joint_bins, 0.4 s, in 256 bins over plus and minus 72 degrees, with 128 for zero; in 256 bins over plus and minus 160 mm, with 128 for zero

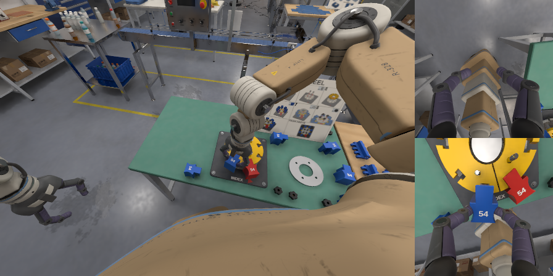R joints 100 23 -116 126 -67 -6 -27, 290 -191 123, 2 -2 -100, -80 -60 0, 32, tips 0 -25 145, 0 23 146. L joints 107 58 -117 130 -75 -2 -55, 289 347 152, 0 0 -100, 83 -56 0, 47, tips 0 32 146, 0 -32 146. Torso joints 583. Base. Head -17 54. Camera 86 -20 622, 55 -17 -81, -30 -95 0

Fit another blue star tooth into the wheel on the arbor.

119 127 124 121 131 120 122 34 128 128 128 128 128 128 128 128 128 128 128 128 128 96 128 128 128 128 128 128 128 128 128 128 128 128
